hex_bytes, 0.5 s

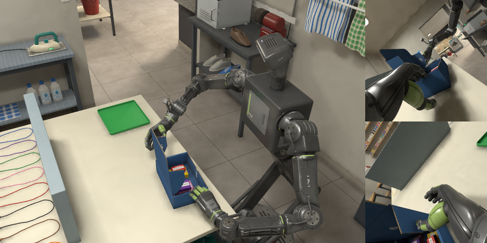R -131 1034 1213, -3 29 -96, -91 39 15, 62, tips 16 8 124, 21 85 126, 4 85 125, -12 86 122, -27 88 109. L 77 1125 955, -34 71 61, 35 70 -63, 68, tips 15 -6 124, 21 -88 126, 4 -91 125, -13 -88 121, -27 -87 109. Base. Camera 1180, 0 60 80, 100 0 0

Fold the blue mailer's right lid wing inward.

84B7A495EBDE6406C66657FD8948118017D58007FE7F08008007D78007FF7E780080080080080080080072A80080080080080080080182E7F5800800800800800800800800800
